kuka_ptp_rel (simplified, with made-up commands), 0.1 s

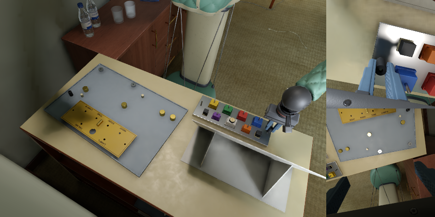R joints 115 35 -94 100 -68 96 -114, 735 -80 1365, 0 0 -100, 0 -100 0, 110. L joints 87 88 -113 112 80 -66 30, 556 619 879, 0 0 -100, 6 -100 0, 17. Torso joints 764. Camera 1184 457 1660, -49 -30 -82, -53 85 1

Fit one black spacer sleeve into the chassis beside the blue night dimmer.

R: PTP_REL {A1 0.03, A2 0.08, A3 0.02, A4 0.11, A5 0.01, A6 -0.01, A7 0.03}
L: PTP_REL {A1 -0.31, A2 -0.11, A3 -0.09, A4 -0.05, A5 -0.21, A6 0.38, A7 0.15}
L: GRIP(0.0)
